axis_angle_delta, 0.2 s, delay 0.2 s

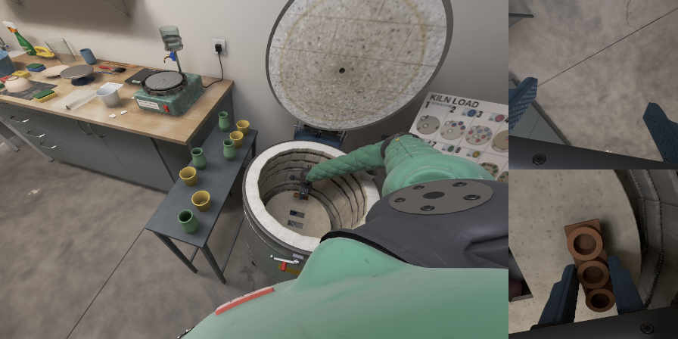R 559 -639 195, 0 0 -100, 68 -73 0, 31. L 591 693 1053, 0 0 -100, 0 100 0, 110. Base. Head -30 50. Camera 126 -38 1266, 55 -32 -77, -50 -87 0

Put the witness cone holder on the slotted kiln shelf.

right position: 0.2 0.1 -2.4; gripper: 2.6
left position: 0.1 0.0 0.0
base: 0.0 0.0 0.0
